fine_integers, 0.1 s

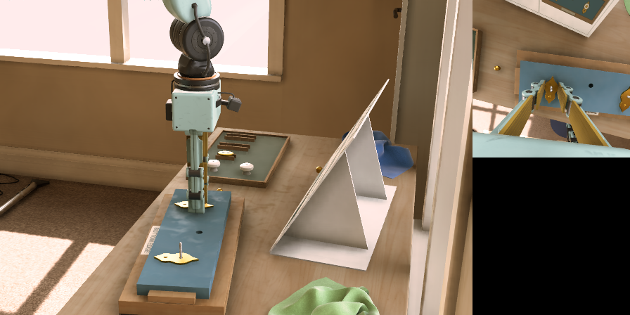R 626 192 74, 0 0 -100, -20 -98 0, 36. Base. Camera 558 -1182 705, 10 92 -37, 99 -10 1
62599,19242,7448,-31245,3185,18,3649,0,0,0

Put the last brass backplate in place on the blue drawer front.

62590,19232,7378,-31236,3187,19,4979,-1,11,2
